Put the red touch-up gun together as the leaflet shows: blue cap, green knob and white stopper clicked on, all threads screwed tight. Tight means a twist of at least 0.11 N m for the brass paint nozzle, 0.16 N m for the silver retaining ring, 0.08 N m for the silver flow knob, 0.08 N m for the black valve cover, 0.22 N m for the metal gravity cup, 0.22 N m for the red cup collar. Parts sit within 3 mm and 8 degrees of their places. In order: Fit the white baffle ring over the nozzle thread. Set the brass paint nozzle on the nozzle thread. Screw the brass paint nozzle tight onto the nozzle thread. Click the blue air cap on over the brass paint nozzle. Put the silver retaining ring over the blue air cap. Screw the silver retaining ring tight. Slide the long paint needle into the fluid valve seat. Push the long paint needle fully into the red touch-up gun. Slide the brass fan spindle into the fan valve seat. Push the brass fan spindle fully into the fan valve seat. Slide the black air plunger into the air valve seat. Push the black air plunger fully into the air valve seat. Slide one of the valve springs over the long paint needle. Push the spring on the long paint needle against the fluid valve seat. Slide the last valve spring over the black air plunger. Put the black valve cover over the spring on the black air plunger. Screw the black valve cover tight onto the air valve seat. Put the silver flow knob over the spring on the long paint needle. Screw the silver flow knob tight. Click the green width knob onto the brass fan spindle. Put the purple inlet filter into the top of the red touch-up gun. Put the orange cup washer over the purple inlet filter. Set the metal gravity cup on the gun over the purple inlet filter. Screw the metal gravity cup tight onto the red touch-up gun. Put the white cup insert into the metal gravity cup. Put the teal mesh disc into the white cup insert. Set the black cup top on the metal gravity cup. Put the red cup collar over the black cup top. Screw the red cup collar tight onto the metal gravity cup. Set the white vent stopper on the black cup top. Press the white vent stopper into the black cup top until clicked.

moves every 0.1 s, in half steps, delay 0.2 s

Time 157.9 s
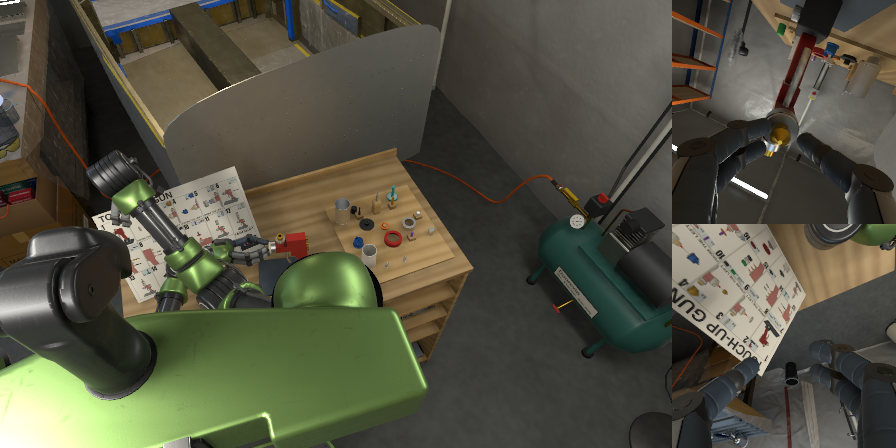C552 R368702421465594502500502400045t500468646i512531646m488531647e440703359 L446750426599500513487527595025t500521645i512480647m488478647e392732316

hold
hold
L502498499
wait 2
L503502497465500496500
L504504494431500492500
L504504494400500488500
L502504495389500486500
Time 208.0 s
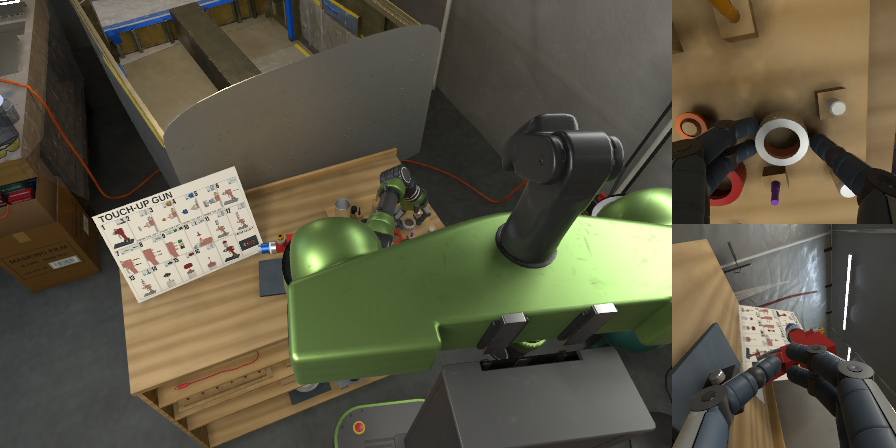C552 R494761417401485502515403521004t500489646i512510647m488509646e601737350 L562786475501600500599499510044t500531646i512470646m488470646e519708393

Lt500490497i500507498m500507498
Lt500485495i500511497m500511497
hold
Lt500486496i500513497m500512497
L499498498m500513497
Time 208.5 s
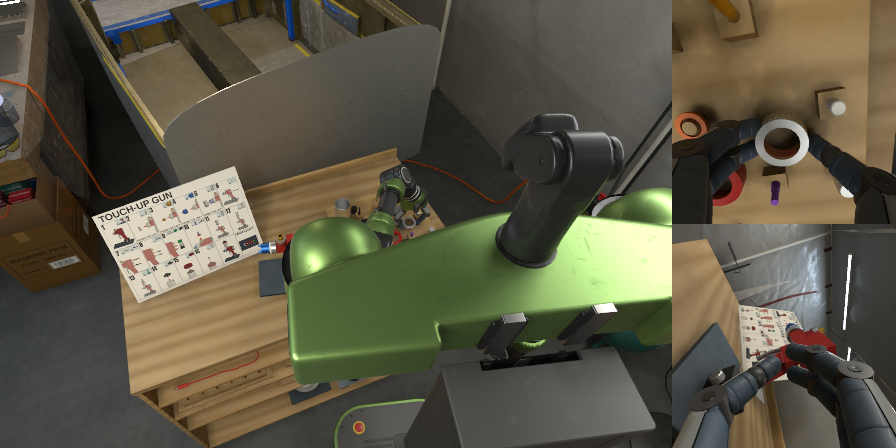C552 R494761417401485502515403521004t500489646i512510647m488509646e601737350 L562786475501600500599499510039t500527645i512472646m488472646e519708393

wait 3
R498508477490500502500 L499476498
R497518455479500503500 L498452496
R497530429469500503500 L501424497497500499500
R498536411460500503500 L500408496497500497500
R502540396453500503500 L504390500490502493500
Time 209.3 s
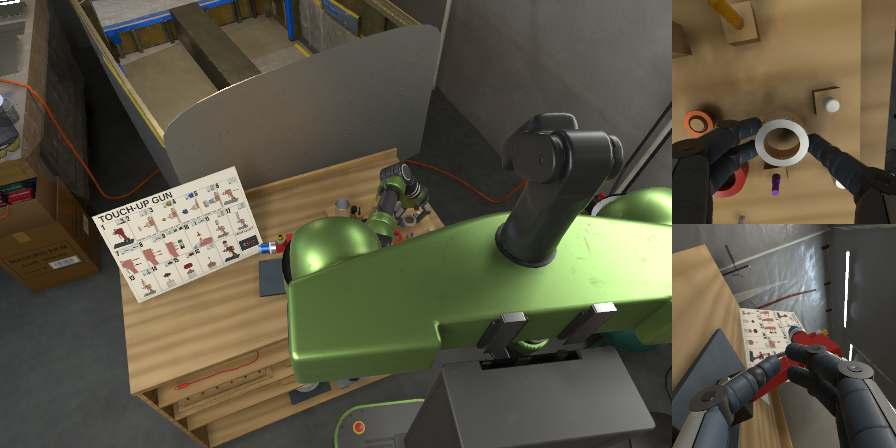C552 R494763412401484503516406530004t500489646i512510647m488509646e602737347 L562780475501600500599499510038t500527645i512472646m488472646e519710391

R506542386448500501500 L506378504486506489500
R509540388450498501500 L511366510483510486500
R512534398454498501500 L515360513481512482500
R513526415461498500500 L516358517483514481500
R511520432469498499500 L518356516485514481500
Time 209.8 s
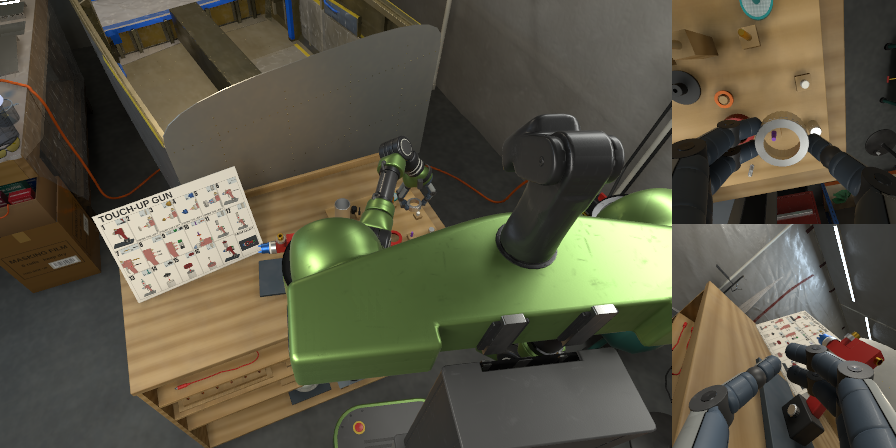C552 R495771390402485509517422560004t500489646i512510647m488509646e610738338 L564755476508599491600492506038t500527645i512472646m488472646e518704397

R508514455479498498500 L516358512487514482500
L513362510490514483500
L507374506493514484500
L503388503494514487500
L499406498496512491500
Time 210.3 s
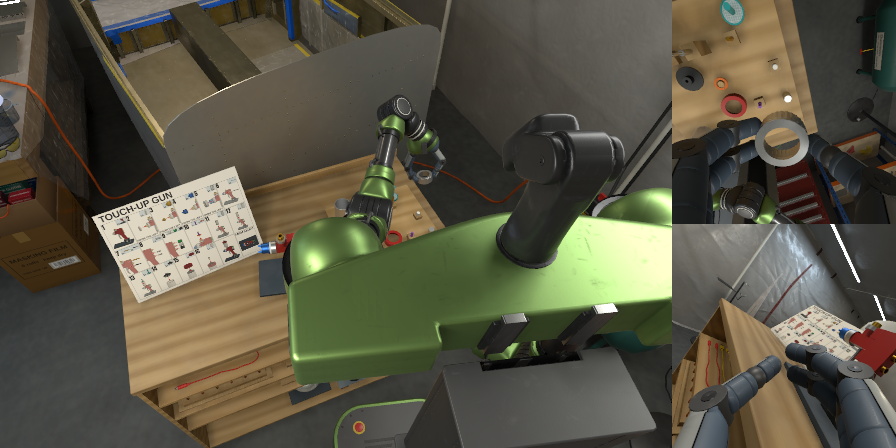C552 R497774382401487510516432571004t500489646i512510647m488509646e614738334 L567726479520596481598480497038t500527645i512472646m488472646e519690407

R499498498 L498424496497510493500
L498452495
hold
hold
hold
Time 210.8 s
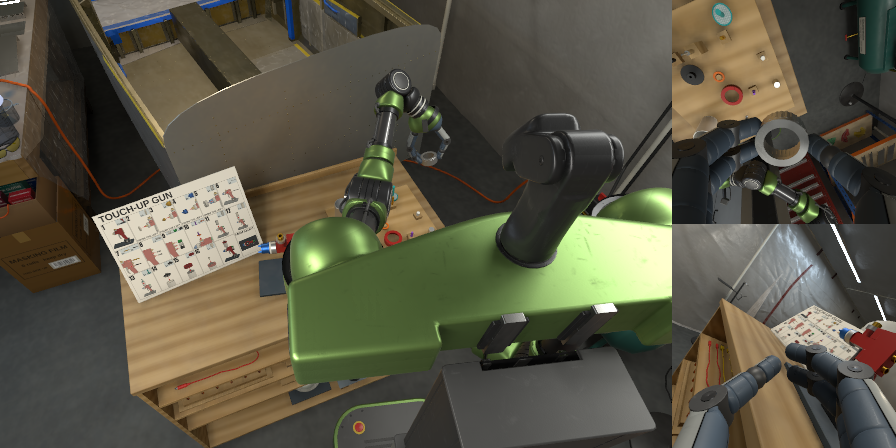C552 R497774382401487510516432571004t500489646i512510647m488509646e614738334 L567712479523595478596475492038t500527645i512472646m488472646e518683411

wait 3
B499505501
B498514504
B497525507
B496536509
B495545511
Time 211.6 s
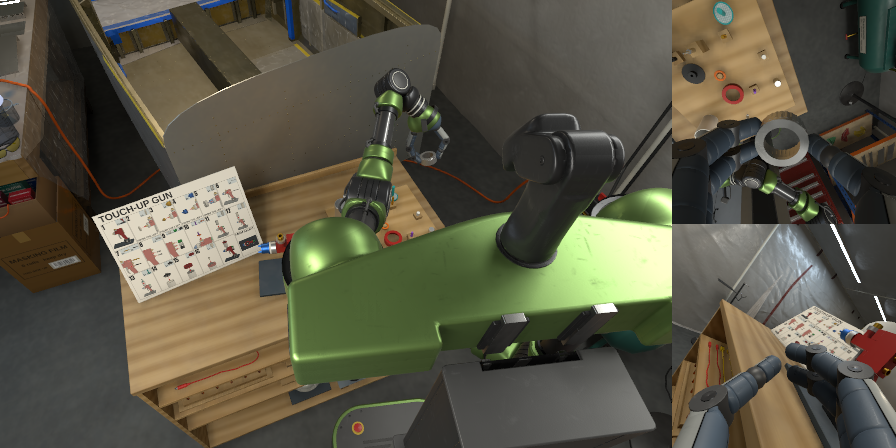C552 R494774381401487509516432571004t500489646i512510647m488509646e609738334 L564712479523595478597475492038t500527645i512472646m488472646e513683409

B494553514
B493559516
B491564517
B491568518
B491570519
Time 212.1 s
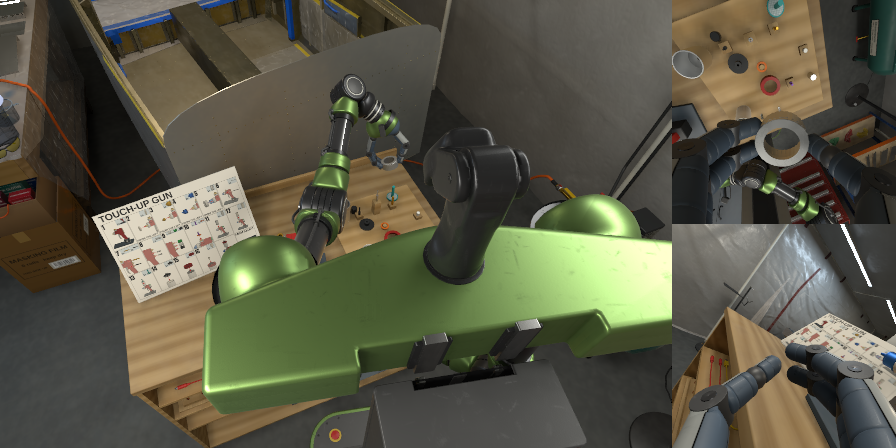C552 R464774372401487505512432572004t500489646i512510647m488509646e581738330 L530712473524595479597474497038t500527645i512472646m488472646e481683400

L498496495500500500500 B491570519
L497498497 B491568518
B491566517
B492561516
B493555515
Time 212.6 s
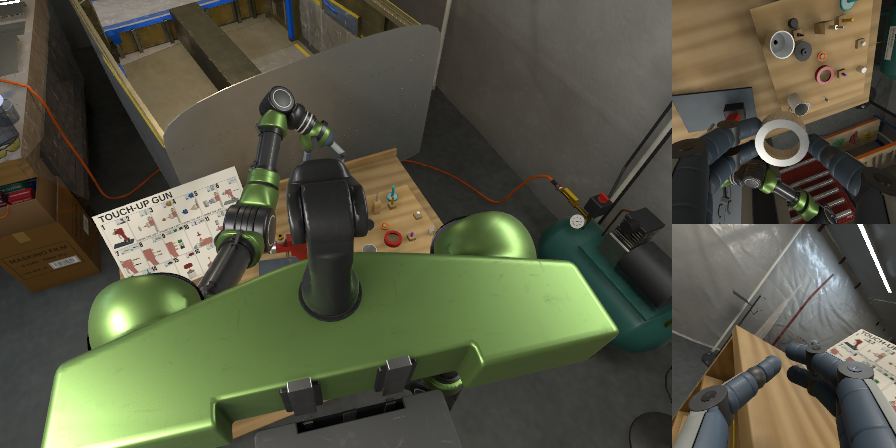C552 R426774356401487498507432573004t500489646i512510647m488509646e545738323 L485712462526595480597474503038t500527645i512472646m488472646e441683387

B494546513
B495538510
B497528507
B498518505
B499508502
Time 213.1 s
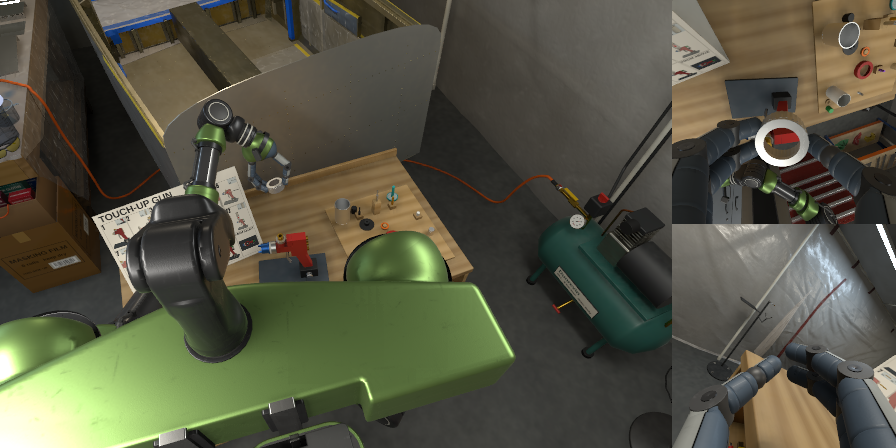C552 R399775344401487494504432573004t500489646i512510647m488509646e523738317 L453712452527595481596474508038t500527645i512472646m488472646e416682376

hold
hold
hold
hold
hold
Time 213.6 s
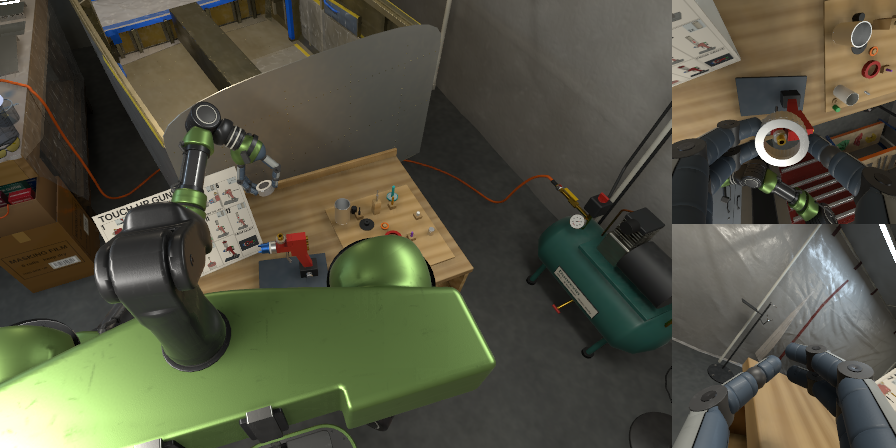C552 R397774343401487493504432573004t500489646i512510647m488509646e521738316 L451712451526595481596475508038t500527645i512472646m488472646e414682375

L493508503512506501500
L490518513522514505500
L493528523535522509500t500487497
L493530529545528513500
L494530536553534516500
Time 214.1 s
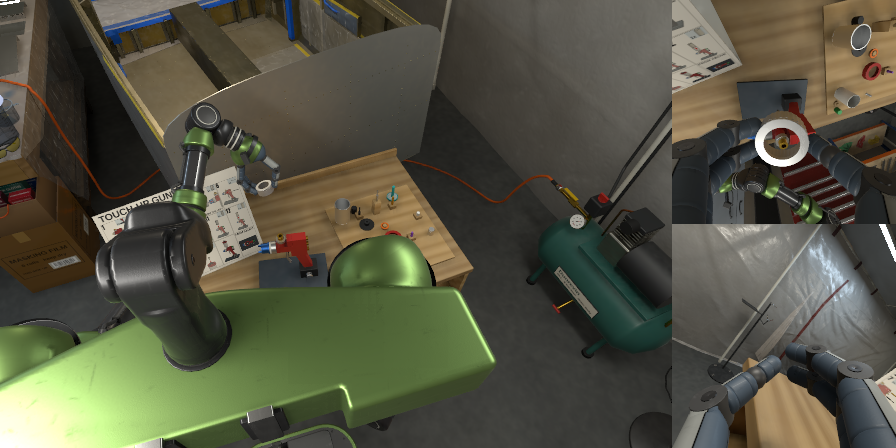C552 R397774343401487493504432573004t500489646i512510647m488509646e520738316 L449714453524596487597476502038t500527645i512472646m488472646e414684375

L494528540558540518500
L492526541559544520500
L492522541559546520500
L493518538557548520500
L493518534557552520500
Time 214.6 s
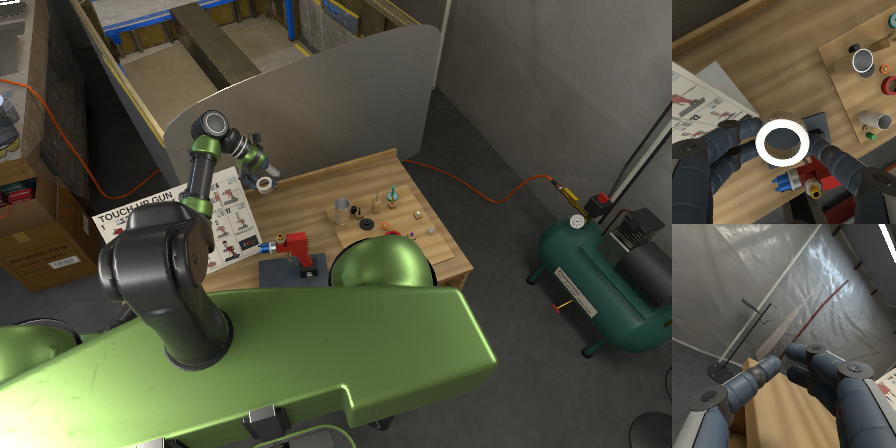C552 R397774343401487493504432573004t500489646i512510647m488509646e521738316 L448720462514597520595492470038t500528645i512472646m488473646e416689372

L493518529555554519500
L493520523552556518500
L492520517549558517500
L491524509547560516500
L490528498544564515500
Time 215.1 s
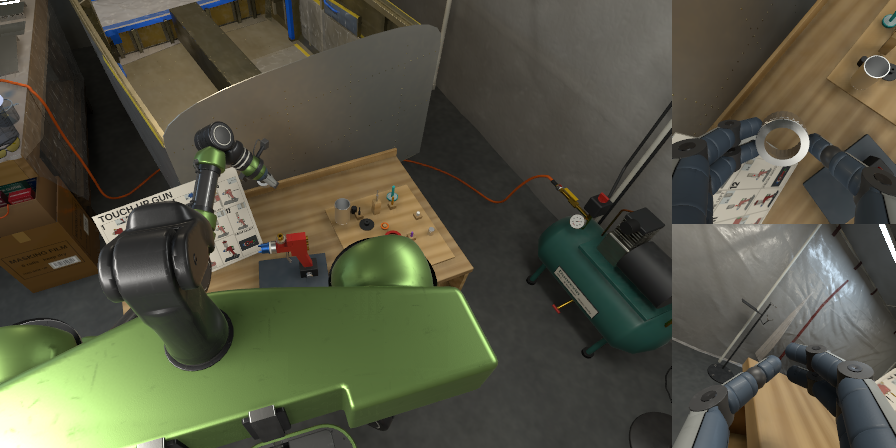C552 R397774343401487493504432573004t500489646i512510647m488509646e520738316 L446724470515584551576523440038t500528645i512472646m488473646e416696368

L489532490541566513500
L487538480537568510500
L483542472536570506500
L481550458534570502500
L476554445531572497500
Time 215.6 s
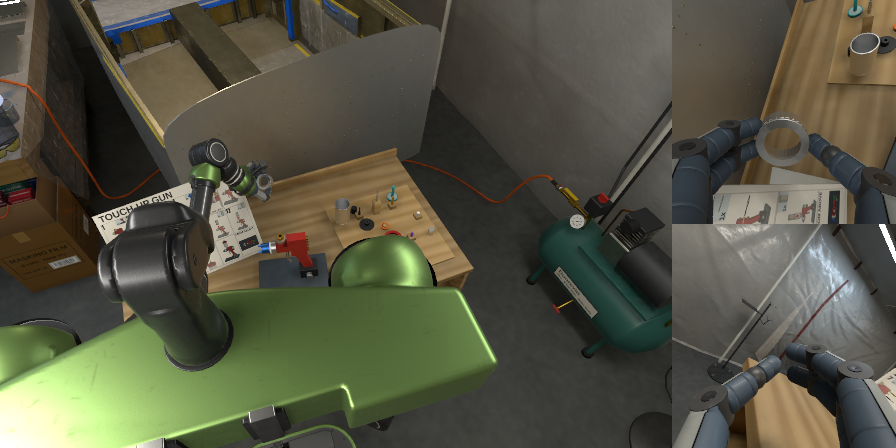C552 R397774343401487493504432573004t500489646i512510647m488509646e520738316 L444731469536569563540550423038t500528645i512472646m488473646e412703363

L472556432529572491500
L464558420527572486500
L460558406528570479500
L455554395526568471500
L449546385528562464500
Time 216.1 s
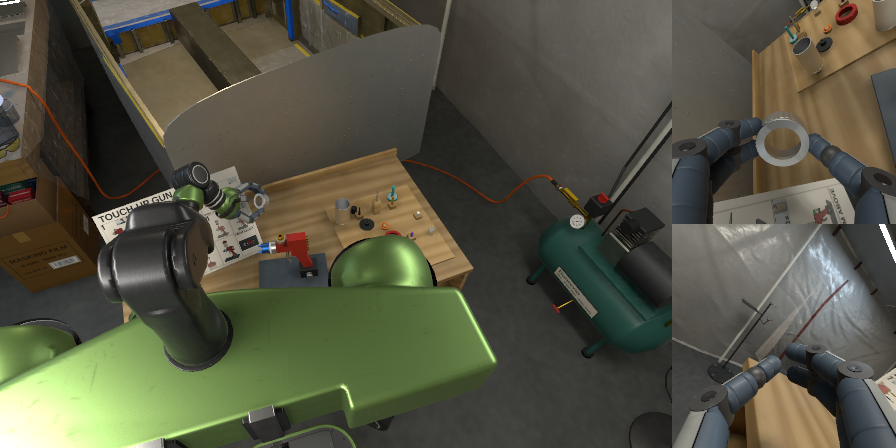C552 R397774343401487493504432573004t500489646i512510647m488509646e520738316 L439742457568553550503566425038t500528645i512472646m488473646e404711355

L444538380529558456500
L442530379531548451500
L449520385530540449500
L470510408526528455500
L497504435519518465500
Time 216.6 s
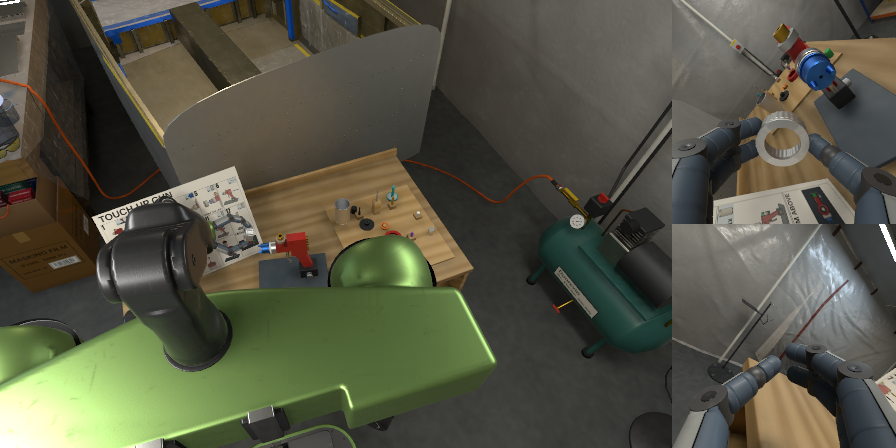C552 R397774343401487493504432573004t500489646i512510647m488509646e520738316 L429750433595521523496581442038t500528645i512472646m488473646e395719344

L524500465510510478500
L538500487
L534498498
L520498500
hold
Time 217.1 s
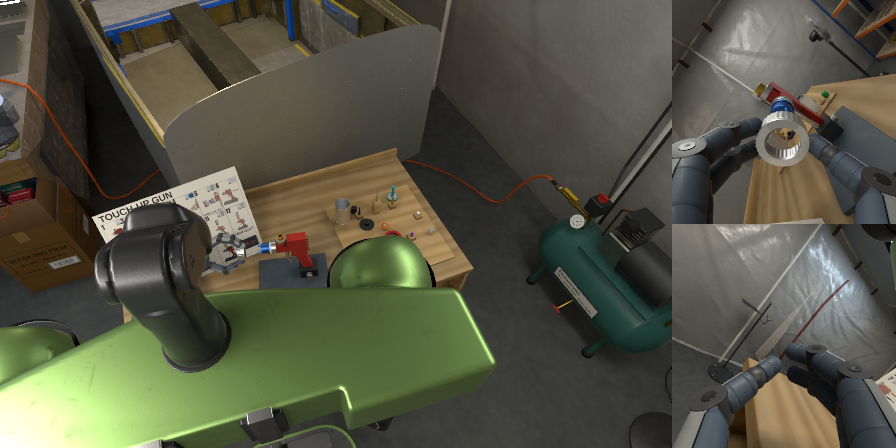C552 R397774343401487493504432573004t500489646i512510647m488509646e520738316 L430751422599500514507586450038t500528645i512472646m488473646e395722341

L501498497502500499500
hold
hold
hold
hold
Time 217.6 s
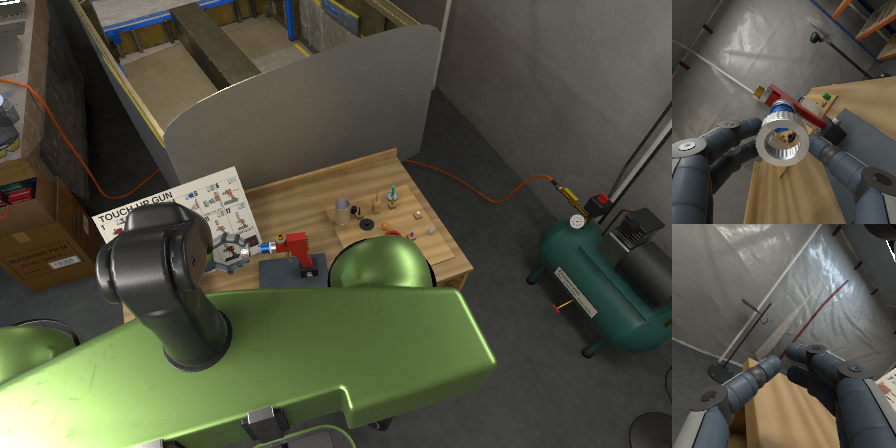C552 R397774343401487493504432573004t500489646i512510647m488509646e520738316 L431751422599499514507587451038t500528645i512472646m488473646e396722340

hold
L504500498
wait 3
L502498499
L506498499
L511498500
L513498501
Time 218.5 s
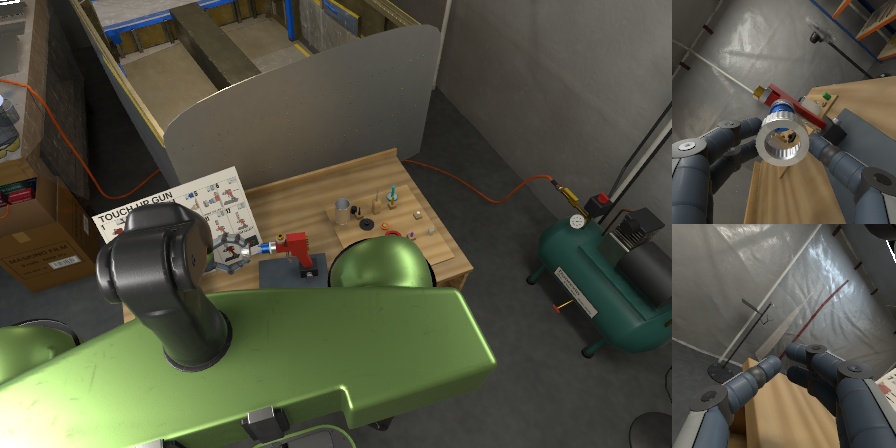C552 R397774343401487493504432573004t500489646i512510647m488509646e520738316 L432751422599499514507587451038t500528645i512472646m488473646e396722341

L513496501501500502500
L513496501
L513496501
L514498502
L514498502
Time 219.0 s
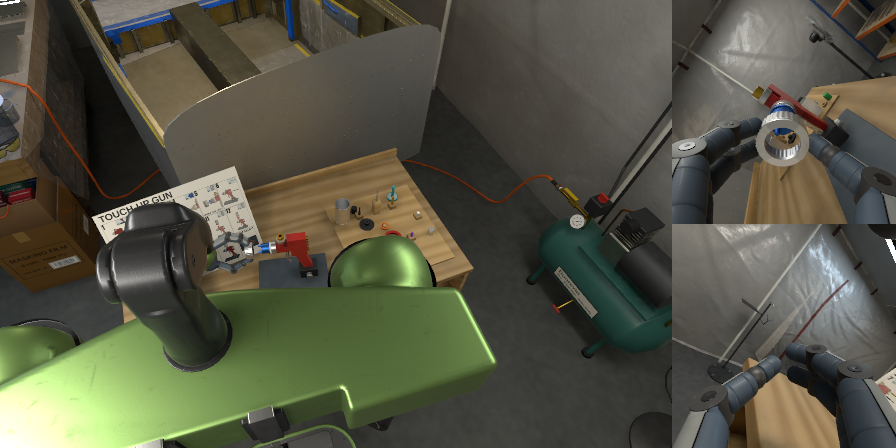C552 R397774343401487493504432573004t500489646i512510647m488509646e520738316 L434751423599500514507587451038t500528645i512472646m488473646e397722340

L516498502
L515498500
L513498499
L511498500
L508498499
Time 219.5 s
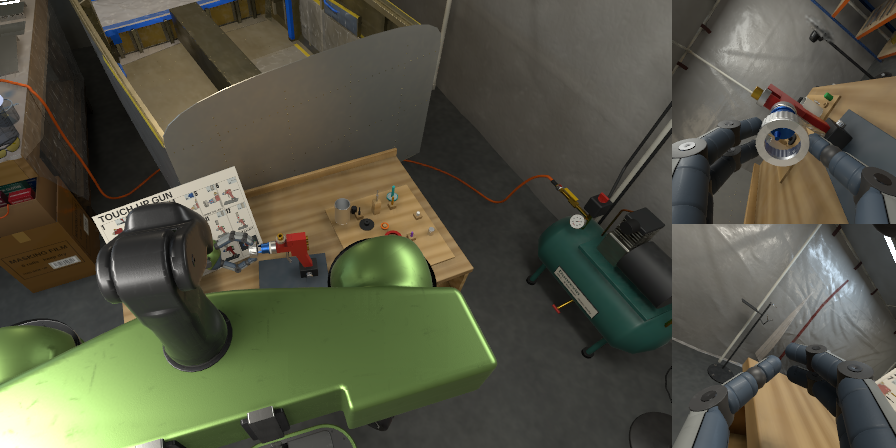C552 R397774343401487493504432573004t500489646i512510647m488509646e520738316 L437751424599500514507587451038t500528645i512472646m488473646e398722341

L508498499
L511498500
L513498501
L515498500
L515498500
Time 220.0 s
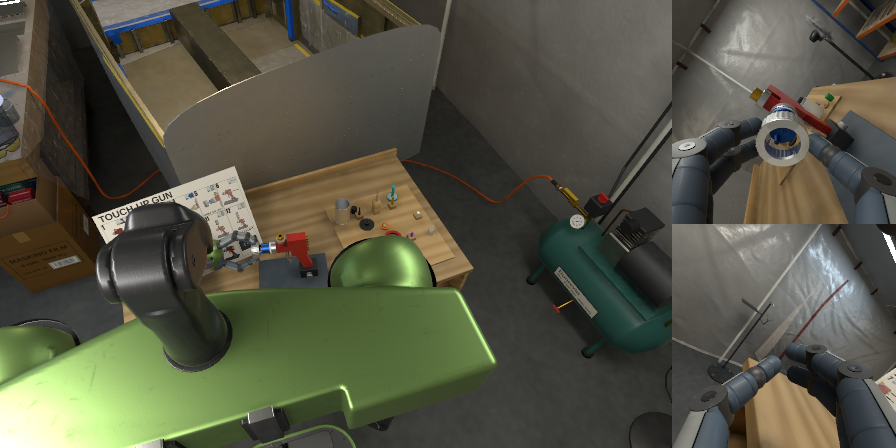C552 R397774343401487493504432573004t500489646i512510647m488509646e520738316 L439751424599500514507587451038t500528645i512472646m488473646e399722341

L515498500
L515498500
L515498500
L515498500
L515498500
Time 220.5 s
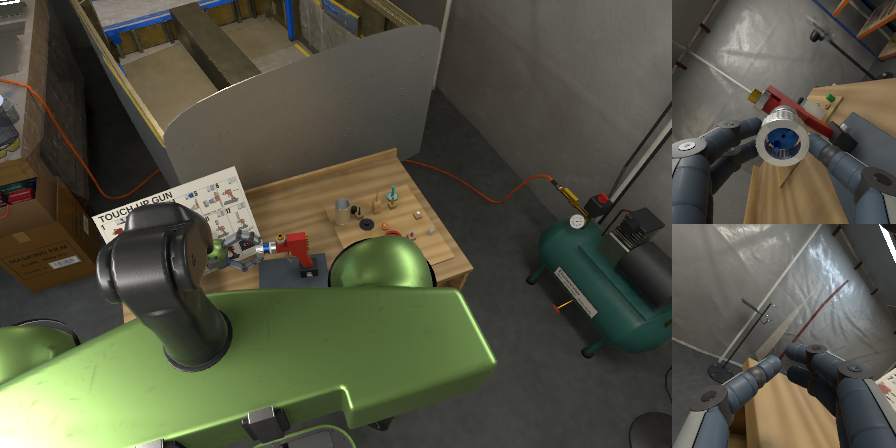C552 R397774343401487493504432573004t500489646i512510647m488509646e520738316 L442751424599500514507587451038t500528645i512472646m488473646e400722341

L515498500
L515498500
L515498500
L517498499
L499498498
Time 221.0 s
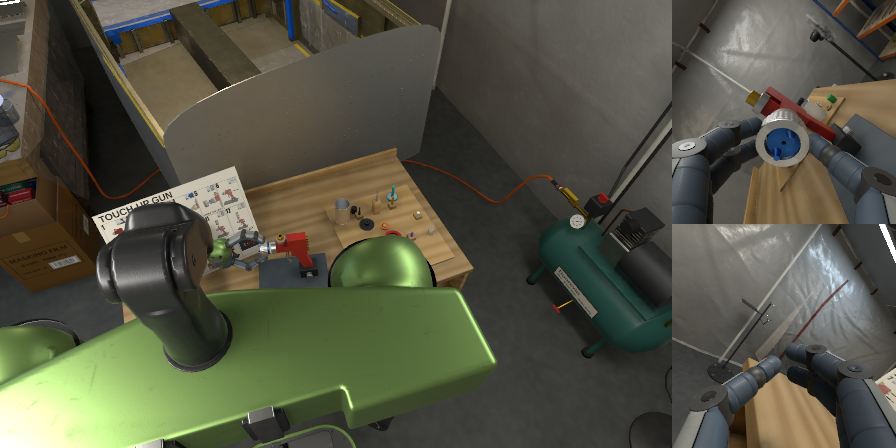C552 R397774343401487493504432573004t500489646i512510647m488509646e520738316 L444751425599500514507587451038t500528645i512472646m488473646e401722341

hold
hold
hold
hold
hold
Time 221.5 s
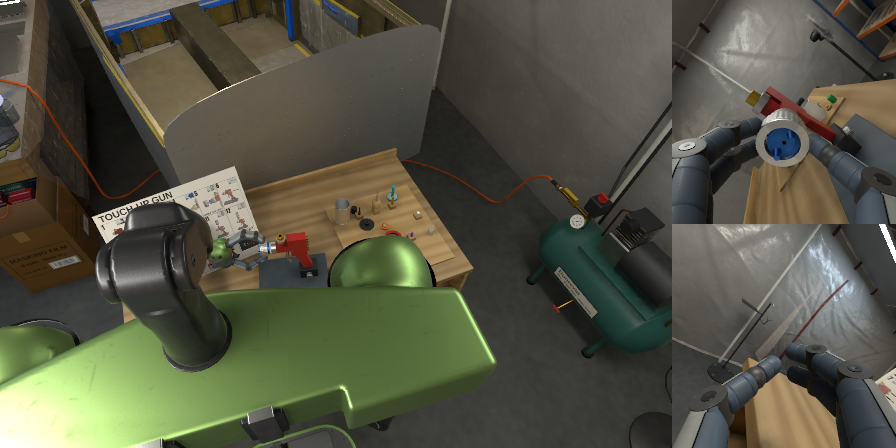C552 R397774343401487493504432573004t500489646i512510647m488509646e520738316 L444751425599500514507587451038t500528645i512472646m488473646e401722341

L494500496
L485500496
L475500494
L471498493
L471498493
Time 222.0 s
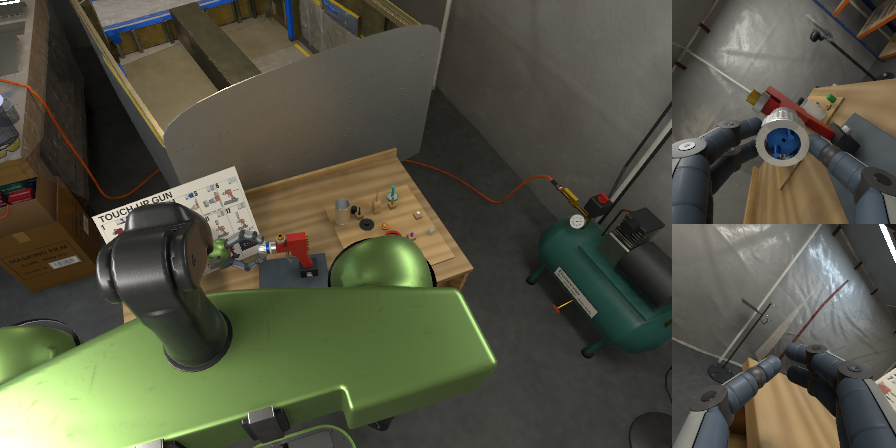C552 R397774343401487493504432573004t500489646i512510647m488509646e520738316 L442751424599500514507587451038t500528645i512472646m488473646e400722341

L473498494498502501500
L478498495
L482498495
L488498497
hold
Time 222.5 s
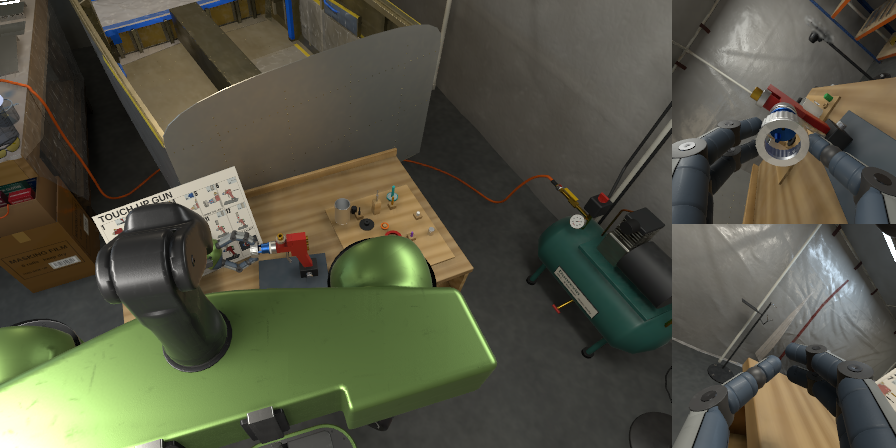C552 R397774343401487493504432573004t500489646i512510647m488509646e520738316 L437751424599500513506586450038t500528645i512472646m488473646e398722341

hold
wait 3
L503498497
L507498497502498499500
L511498495
L512500497
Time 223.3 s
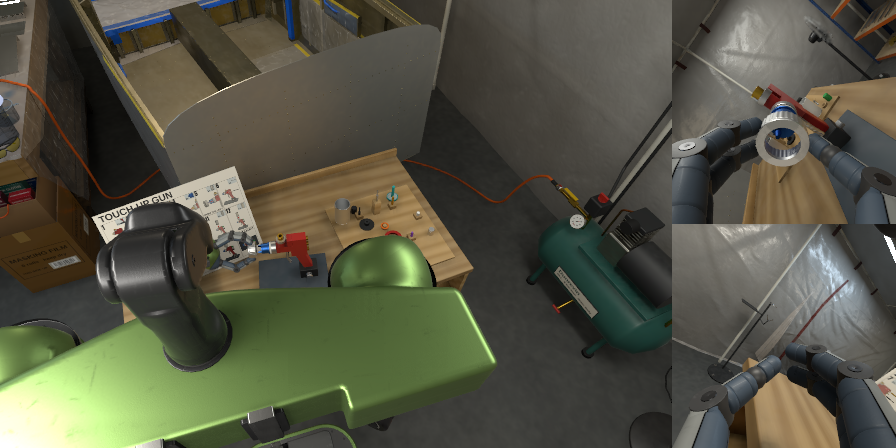C552 R397774343401487493504432573004t500489646i512510647m488509646e520738316 L436751423599500513506586450038t500528645i512472646m488473646e398722341

L510498498
L509498500t500487497i500513496m500513496
L509498500
L511498500
L513498501
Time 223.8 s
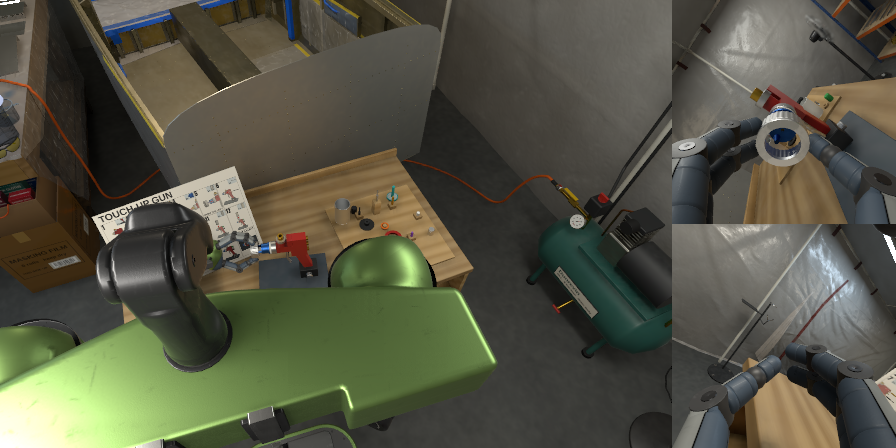C552 R397774343401487493504432573004t500489646i512510647m488509646e520738316 L438751423599500514507587451038t500529645i512473646m488473646e398722341

L515498500
L517498499
L517498499
L517498499
L515498500
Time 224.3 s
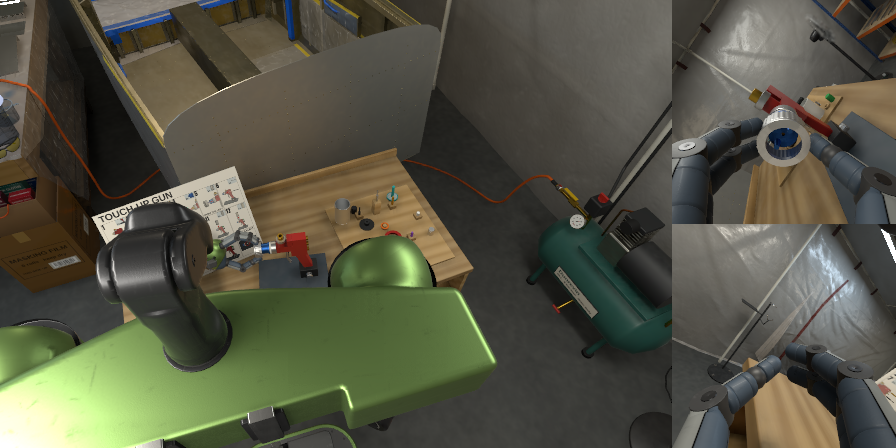C552 R397774343401487493504432573004t500489646i512510647m488509646e520738316 L441751424599500514507587451038t500529645i512473646m488474646e400722341

L515500500
L515500500
L515500500
L515498500
L515498500
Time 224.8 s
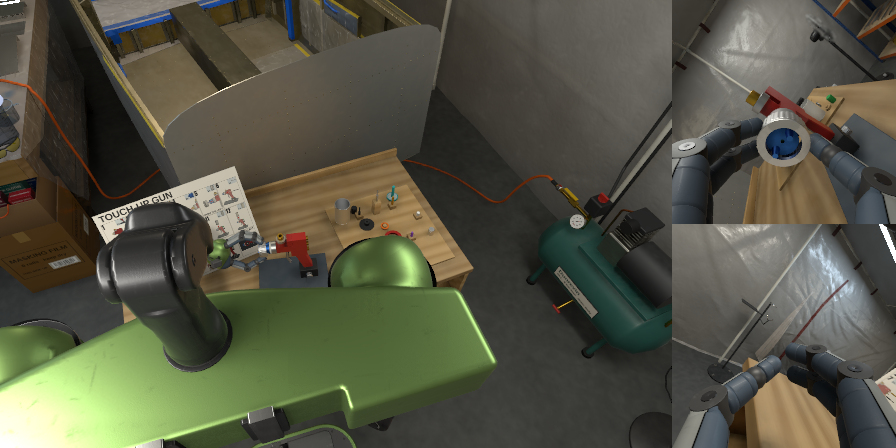C552 R397774343401487493504432573004t500489646i512510647m488509646e520738316 L444751424599500514507587451038t500529645i512473646m488474646e401722341

L501498497
Lm500510498
hold
hold
hold
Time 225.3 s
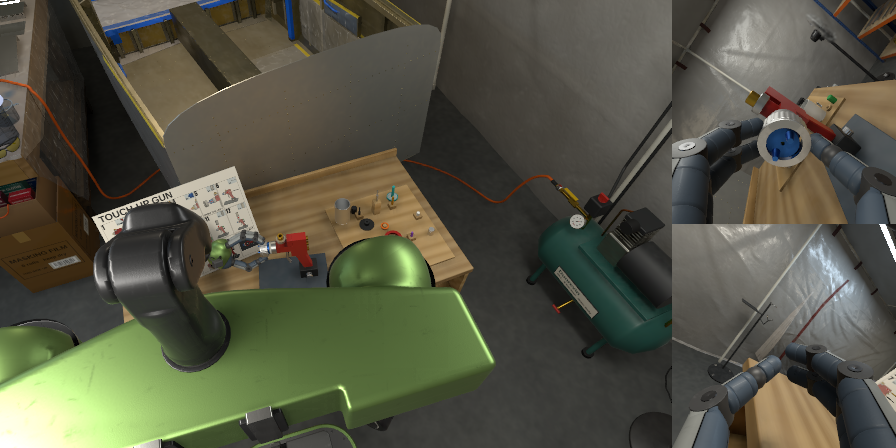C552 R397774343401487493504432573004t500489646i512510647m488509646e520738316 L444751424599500514507587451038t500529646i512474645m488474646e401722341

hold
L494498496
L485498496
L475498494
L469498494
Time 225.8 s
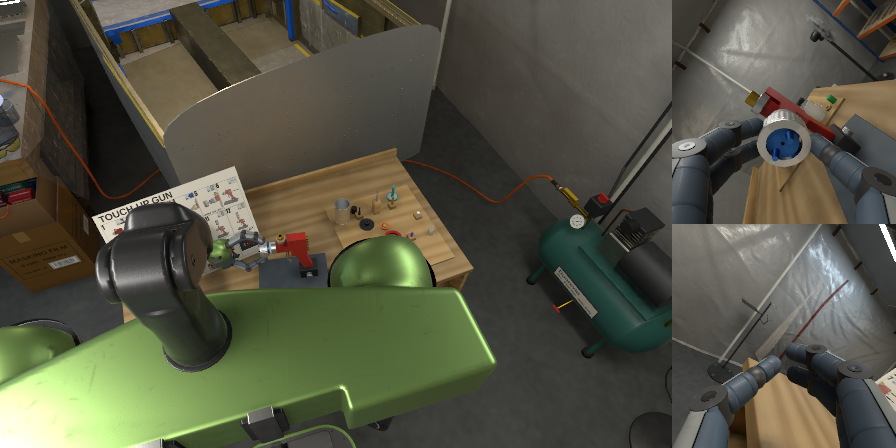C552 R397774343401487493504432573004t500489646i512510647m488509646e520738316 L444751424599500514507587451038t500529646i512474645m488474646e401722341

L469498494
L472498495
L478498495
L482498495
L489498496
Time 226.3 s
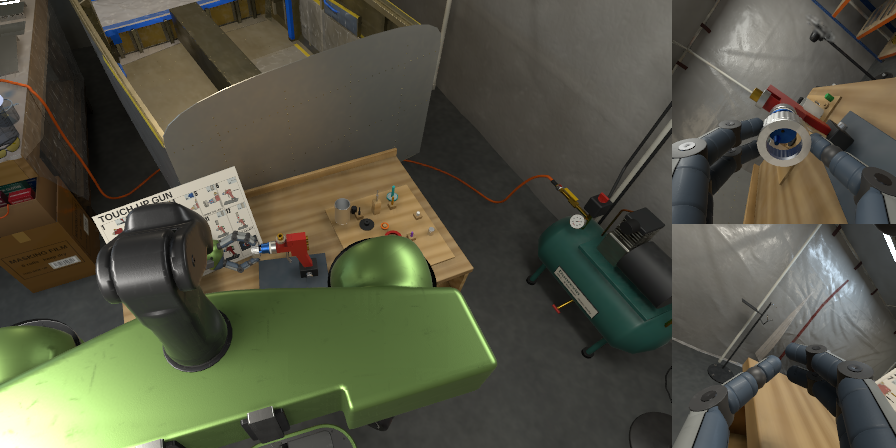C552 R397774343401487493504432573004t500489646i512510647m488509646e520738316 L438751423599500514507587451038t500529646i512474645m488474646e398722341

hold
L499498498t500485496i500511497
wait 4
L504498498
L509498500
L511498500
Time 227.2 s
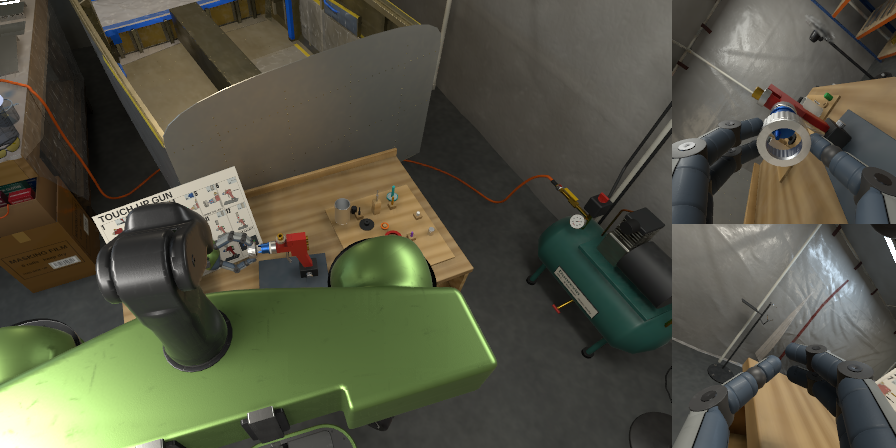C552 R397774343401487493504432573004t500489646i512510647m488509646e520738316 L436751423599500514507587451038t500529645i512474645m488474646e398722341

L511498500
L508498499
L509498500
L511498500
L513498501
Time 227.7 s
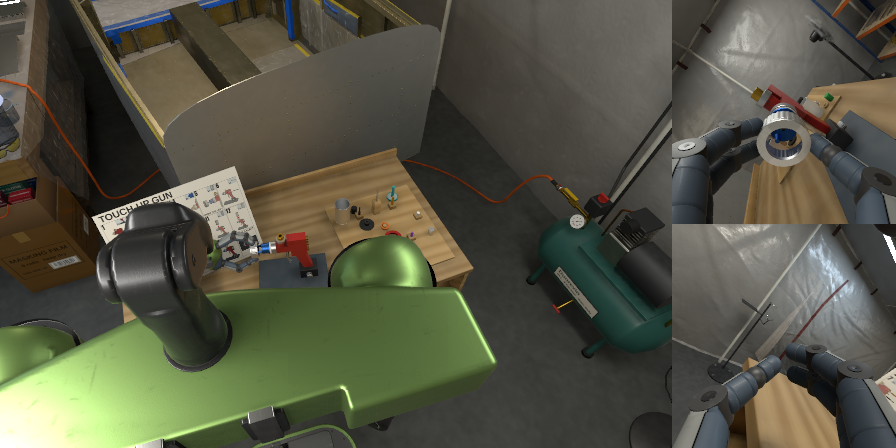C552 R397774343401487493504432573004t500489646i512510647m488509646e520738316 L438751424599500514507587451038t500529645i512474645m488474646e398722341

L515498500
L515498500
L515498500
L515498500
L515500500
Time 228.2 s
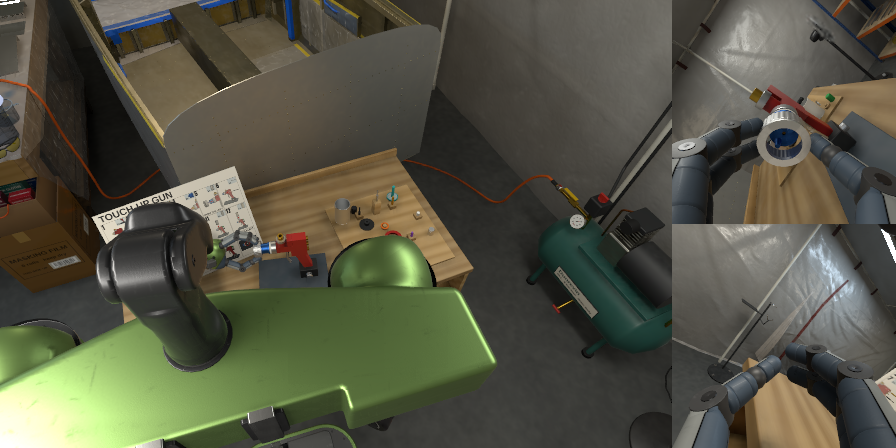C552 R397774343401487493504432573004t500489646i512510647m488509646e520738316 L441751424599500514507587451038t500529645i512474645m488474646e399722341

L515500500
L515500500
L515498500
L515498500
L517498499
